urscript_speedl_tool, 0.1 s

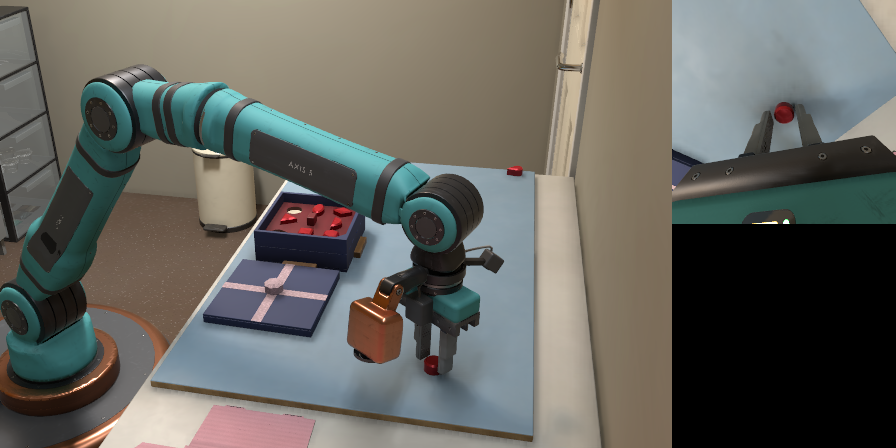R 127 660 864, 0 100 0, 63 0 -78, 32. Base. Camera 695, -1 46 89, 100 1 0

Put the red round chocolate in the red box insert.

speedl(in_tool([0.000, 0.000, 0.000, 0.00, 0.00, 0.00]), a=5)
rq_move(187)
set_base([0.000, 0.000, 0.00])
